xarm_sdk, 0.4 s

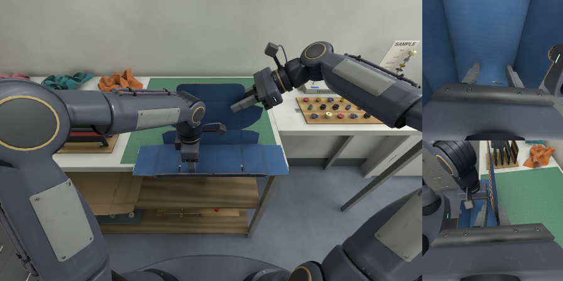R 505 -70 1013, 1 82 -57, 100 -1 0, 22. L 431 57 835, -1 0 -100, -100 1 1, 59. Base. Head 0 49. Camera 50 -1 1379, 66 0 -75, 0 -100 0
right.set_servo_cartesian([505.2, -70.2, 1013.2, 179.6, -55.2, 89.5])
right.set_gripper_position(172)
left.set_servo_cartesian([430.8, 57.4, 835.0, 179.5, -0.1, -90.5])
left.set_gripper_position(458)
base.move(0.0, 0.0, 0.0)
head.move(-0.1, 48.9)

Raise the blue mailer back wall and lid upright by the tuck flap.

right.set_servo_cartesian([507.7, -71.5, 1012.4, 179.7, -55.2, 89.3])
right.set_gripper_position(0)
left.set_servo_cartesian([429.8, 56.9, 828.6, 178.4, -0.1, -90.8])
left.set_gripper_position(462)
base.move(0.1, 0.0, 0.0)
